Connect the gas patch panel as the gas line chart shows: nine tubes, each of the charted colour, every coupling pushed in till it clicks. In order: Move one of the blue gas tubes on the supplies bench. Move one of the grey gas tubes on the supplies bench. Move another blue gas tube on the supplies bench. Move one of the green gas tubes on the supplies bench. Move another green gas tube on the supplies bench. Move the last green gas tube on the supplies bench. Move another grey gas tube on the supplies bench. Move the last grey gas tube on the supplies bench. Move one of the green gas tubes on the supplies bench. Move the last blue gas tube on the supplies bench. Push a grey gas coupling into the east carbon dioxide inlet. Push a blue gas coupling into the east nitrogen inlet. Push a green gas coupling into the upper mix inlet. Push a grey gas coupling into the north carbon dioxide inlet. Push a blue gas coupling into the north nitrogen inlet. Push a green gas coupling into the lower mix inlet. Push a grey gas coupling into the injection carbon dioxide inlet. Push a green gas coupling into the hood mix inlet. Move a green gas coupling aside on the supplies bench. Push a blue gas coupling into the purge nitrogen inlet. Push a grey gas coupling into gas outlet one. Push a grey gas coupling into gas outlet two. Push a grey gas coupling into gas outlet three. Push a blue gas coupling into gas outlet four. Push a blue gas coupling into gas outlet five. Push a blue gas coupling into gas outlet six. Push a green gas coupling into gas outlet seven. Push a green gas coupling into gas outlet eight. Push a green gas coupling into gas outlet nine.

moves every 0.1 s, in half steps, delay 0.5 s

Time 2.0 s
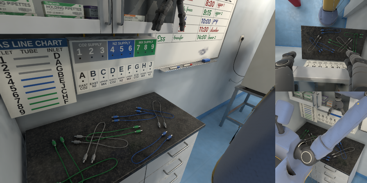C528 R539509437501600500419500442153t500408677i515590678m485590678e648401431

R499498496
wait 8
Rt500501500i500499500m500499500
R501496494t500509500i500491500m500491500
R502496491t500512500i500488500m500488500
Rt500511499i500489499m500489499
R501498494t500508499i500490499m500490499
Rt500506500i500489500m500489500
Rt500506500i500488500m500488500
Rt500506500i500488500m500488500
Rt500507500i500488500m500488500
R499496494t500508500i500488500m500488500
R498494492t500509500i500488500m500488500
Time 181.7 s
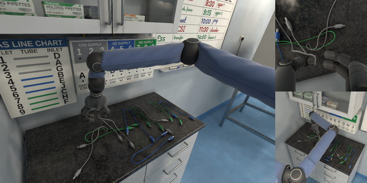C528 R445635409488598514402491481015t500481659i515518660m485518660e561528412

hold
hold
R513502514502498500500e507494503
R527510533502496500500e518484509
R539518549502494500500e530492518
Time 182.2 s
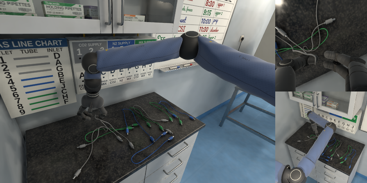C528 R443634409488598517401488494015t500481659i515518660m485518660e558524409

R544522554502492500500e536506525
R544526556504490499500e541516528
R544526556504490499500t500496500i500504500m500504500e538518527
R546530556504490499500t500487500i500513500m500513500e538520527
R544530554504488499500t500479503i500520506m500521506e538518525
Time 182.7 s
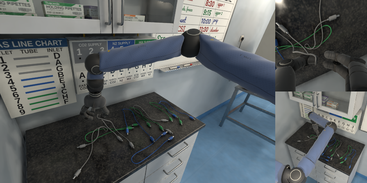C528 R447636415488598518401489492015t500481659i515518660m485518660e562521411

R541528549504488499500t500481512i500520516m500521516
R537528539502488500500t500484516m500513514
R531524532502490500500t500491513m500505508
R525518523502492498500t500496506i500505504m500504504
R513508512t500500501
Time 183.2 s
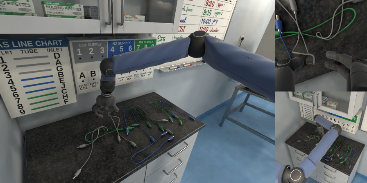C528 R458644431486597519402490482038t500469660i515529662m485529662e573524419

R504500501502498500500m500503502
Rt500500499
hold
Rt500499500
Rt500499500
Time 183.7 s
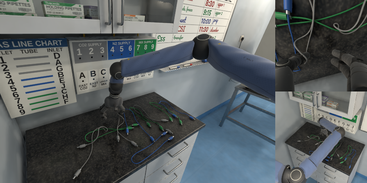C528 R465651439486597519404491474071t500453677i515546678m485545677e579527422

hold
R500496498
Rt500495501i500504500m500504500
Rt500485501i500512500m500512500
R501494496t500474500i500520500m500520500
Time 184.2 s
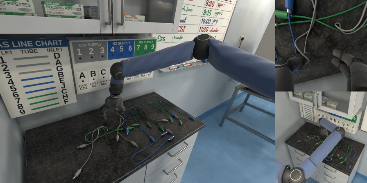C528 R466651439486597520404492473071t500453676i515547678m485546678e580527423

R503494495t500474499i500517500m500517500
R503494495t500480498
R501494496
R501492496t500496499
R503490495t500501500
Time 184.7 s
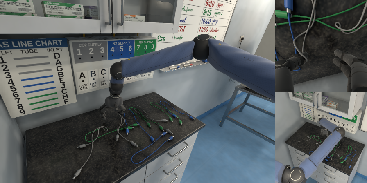C528 R465651439486597520404492474097t500438677i515558678m485557679e579527423

R507486494t500504501
R509480494502500502500t500506501
R509472494t500508501e511488502
R513454491505500503500t500507501e517478503
R514436487505500503500e523466501
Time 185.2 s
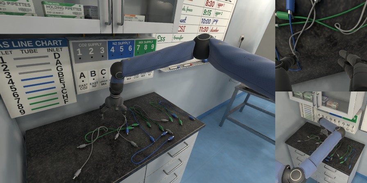C528 R466650439486597520404492474125t500420675i515567678m485567678e580526423

R515426485505502505500e525462501
R513430485505502503500t500501500
R508454490504500501500
hold
hold
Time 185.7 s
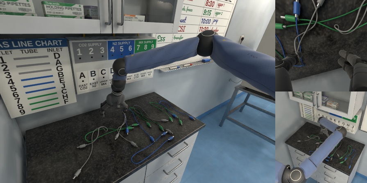C528 R469641437483596523404490473116t500429677i515567678m485567678e585520424

hold
hold
hold
hold
hold
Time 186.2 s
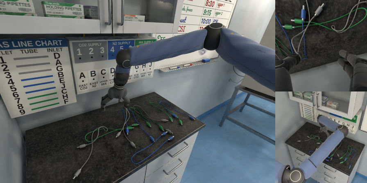C528 R470631436482595525404489473115t500430677i515567678m485567678e589515424

hold
hold
hold
hold
R488496480498500498500t500503500i500498500m500498500
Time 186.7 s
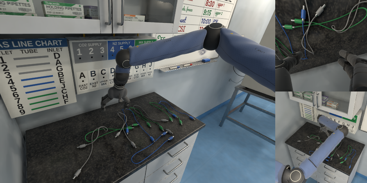C528 R470631436482595525404489473115t500430677i515567678m485567678e589515424

R472496463496502499500t500511500i500490500m500490500
R457498450495502497500t500512500i500488500m500489500
R450498445495500497500t500509500i500488500m500489500e435506472
R447498441495500495500t500505500i500488500m500489500e432506469
R447498441495500497500t500504500i500488497m500489498e434508469
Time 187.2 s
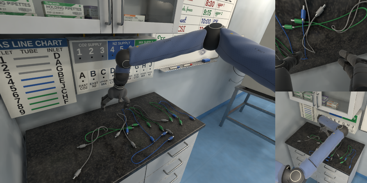C528 R470631435482595525404489473114t500431677i515567678m485567678e588515423

R448500443493500497500t500505500i500488492m500488493e434514469
R446502446493500497500t500507500i500487485m500488487e434516467
R444504448493502495500t500511493i500488485m500488484e433518463
R444504448495502497500t500512490i500490491m500489489e433518461
R452504455495500497500t500512486i500490496m500490495
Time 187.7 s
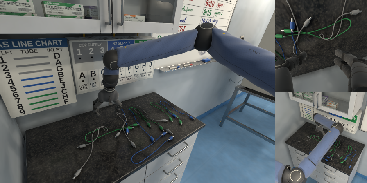C528 R457632421486597520404491475083t500444677i515549678m485550678e573515416

R465502466t500512488i500490499m500490499
R482500481498500498500t500509492i500488499m500487499
Rt500506497i500495500m500494500
R499496496t500504499i500495500m500495500
R499496496t500504500i500497500m500497500
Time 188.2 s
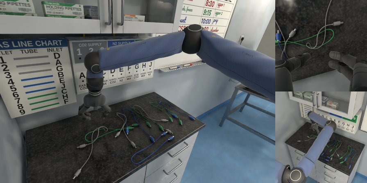C528 R444633408490598515403493476048t500460667i515530661m485531661e557518407

Rt500504500
Rt500508500
hold
Rt500506500
R501500496t500501499i500498499m500498499
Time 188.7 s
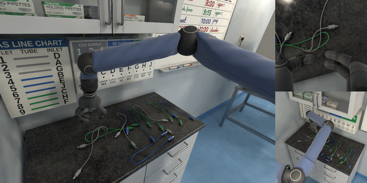C528 R441634406490599514403494476026t500471659i515519660m485519660e554519405

R503514487495500497500t500502500i500499500m500499500
R504534479491500494500t500503499i500497499m500497499
R504558471488498490500t500502500i500501500m500501500
R506576468486498491500e467558488
R507582472486500491500e473556489
